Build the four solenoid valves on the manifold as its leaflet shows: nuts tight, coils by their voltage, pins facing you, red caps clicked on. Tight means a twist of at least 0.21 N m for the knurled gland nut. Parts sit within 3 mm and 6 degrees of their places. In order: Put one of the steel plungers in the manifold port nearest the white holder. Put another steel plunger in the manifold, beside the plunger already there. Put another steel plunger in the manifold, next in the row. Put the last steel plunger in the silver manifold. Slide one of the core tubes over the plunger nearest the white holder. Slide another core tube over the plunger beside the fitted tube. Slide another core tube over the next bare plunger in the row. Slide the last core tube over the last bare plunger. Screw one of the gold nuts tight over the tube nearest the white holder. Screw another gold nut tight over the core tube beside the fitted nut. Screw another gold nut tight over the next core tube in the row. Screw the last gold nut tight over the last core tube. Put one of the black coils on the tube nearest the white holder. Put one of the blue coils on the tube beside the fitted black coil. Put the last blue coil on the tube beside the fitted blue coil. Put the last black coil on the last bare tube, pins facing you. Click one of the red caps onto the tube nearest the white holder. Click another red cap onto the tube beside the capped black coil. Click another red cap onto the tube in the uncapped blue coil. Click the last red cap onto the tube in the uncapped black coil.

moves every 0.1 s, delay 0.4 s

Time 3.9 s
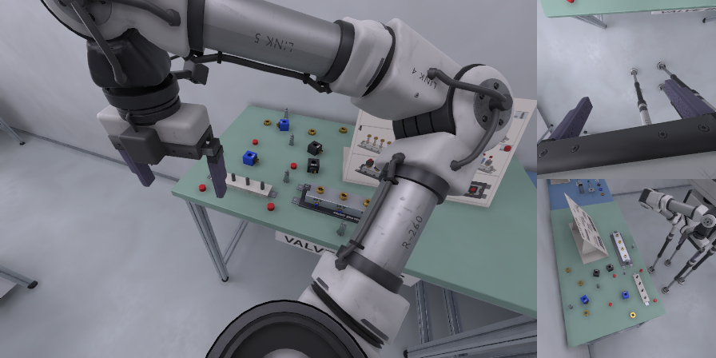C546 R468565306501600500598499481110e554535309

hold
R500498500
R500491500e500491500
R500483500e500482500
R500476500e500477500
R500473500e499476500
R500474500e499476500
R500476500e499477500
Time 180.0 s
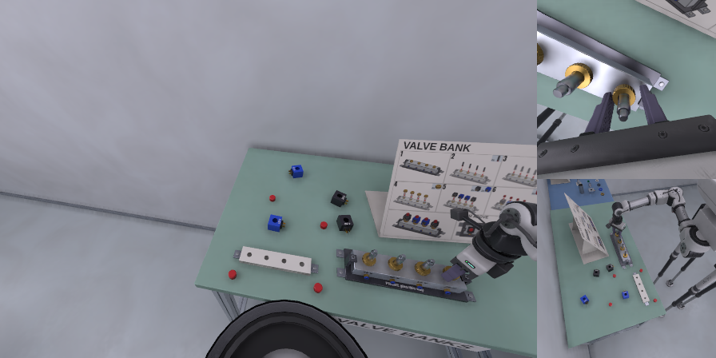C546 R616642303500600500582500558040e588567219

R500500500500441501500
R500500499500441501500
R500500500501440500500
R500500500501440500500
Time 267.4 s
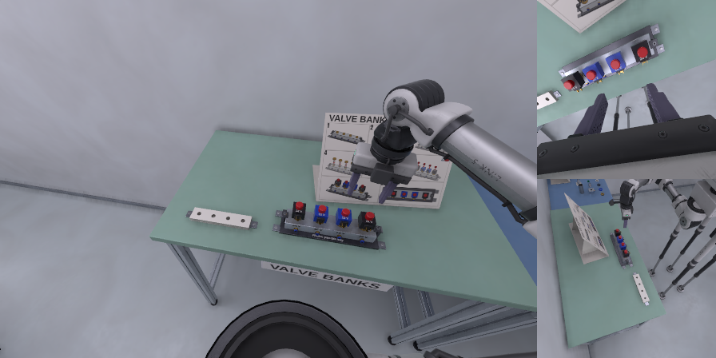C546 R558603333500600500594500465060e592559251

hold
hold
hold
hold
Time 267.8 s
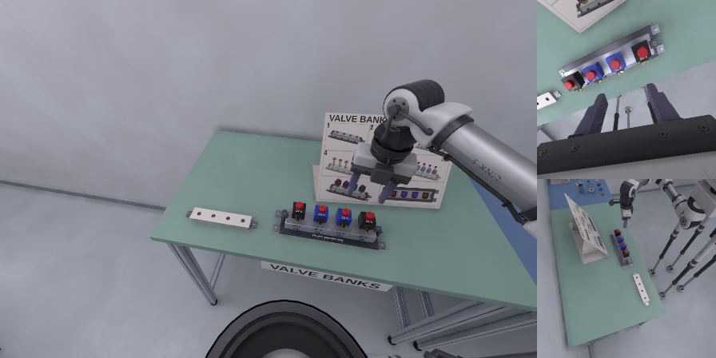C546 R558603333500600500594500465060e592559251

done
